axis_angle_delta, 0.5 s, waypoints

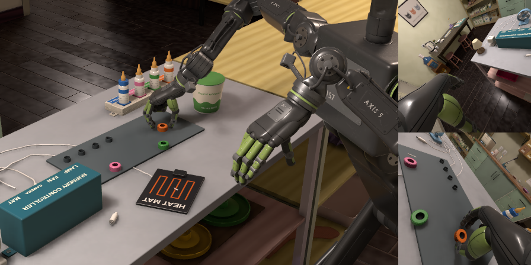R 381 -473 886, 0 -1 -100, 88 -48 1, 38, tips 15 21 124, 24 74 125, 6 75 125, -10 40 66, -21 39 59. L 483 267 1185, 0 0 -100, -100 0 0, 96, tips 15 12 123, 21 -106 124, 4 -106 125, -13 -107 122, -28 -104 102. Base. Camera 1068 1164 1840, -39 -78 -48, -90 43 4

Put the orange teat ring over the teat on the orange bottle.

right position: 0.0 0.0 -0.6; rotation: 0.05 0.01 1.00 1.2; gripper: 3.2; thumb: 0.0 0.3 0.0; index: 0.0 -0.4 0.0; middle: 0.1 -0.4 0.0; ring: 0.0 0.0 0.0; little: -0.1 0.0 0.0
left position: 0.0 0.0 0.0; rotation: -0.51 -0.86 0.00 0.1
base: 0.0 0.0 0.0
